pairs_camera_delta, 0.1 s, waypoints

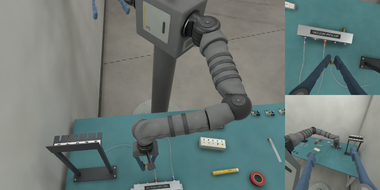R -125 -335 803, 37 91 -18, -88 29 -37, 124. L 17 321 892, 4 76 65, -100 8 -3, 12. Camera 977, -1 -59 -81

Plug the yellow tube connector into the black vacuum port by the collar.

R: position x=+0 y=+0 z=+0 | L: position x=+1 y=+39 z=+20 rotation rx=+9.5 ry=-1.6 rz=+0.4 grip=-12
